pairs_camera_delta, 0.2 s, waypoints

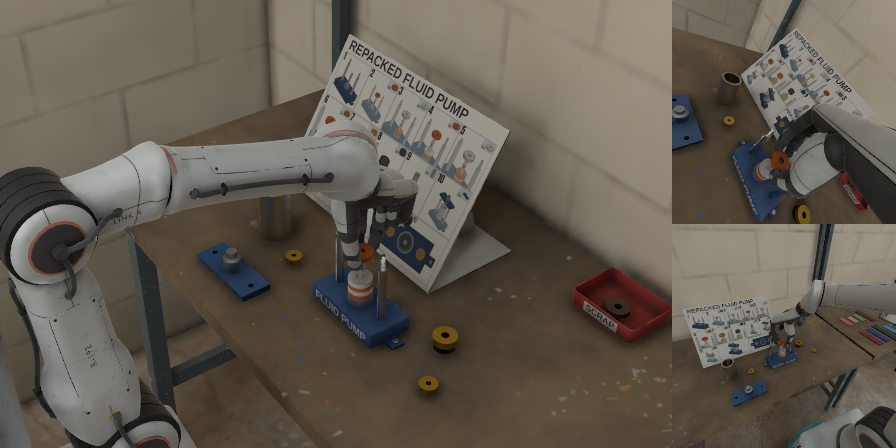R 39 37 1559, 1 78 62, 34 -59 73, 30, tips 21 39 177, 34 90 178, 8 92 178, -14 61 80, -31 60 72. Base. Camera 1104, 0 -80 -60

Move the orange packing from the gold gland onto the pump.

position x=+0 y=+1 z=+1 rotation rx=+0.1 ry=+0.0 rz=+0.0 grip=-15 thumb thumb_x=+1 thumb_y=+11 thumb_z=-2 index index_x=-1 index_y=-6 index_z=-1 middle middle_x=+0 middle_y=-5 middle_z=-2 ring ring_x=+0 ring_y=+0 ring_z=+0 little little_x=+1 little_y=+0 little_z=+0 | base forward=+0 left=+0 turn_left=+0.0
